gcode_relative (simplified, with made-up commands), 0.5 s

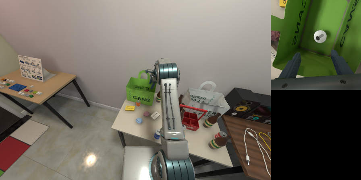R 693 8 933, -2 20 -98, 100 10 0, 63. Base. Head 1 44. Camera 6 151 1528, 72 1 -69, 2 -100 0

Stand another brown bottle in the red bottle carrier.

G91 G1 X-12.4 Y-57.2 Z19.3 A-0.1 B-0.3 C20.0 S58.3
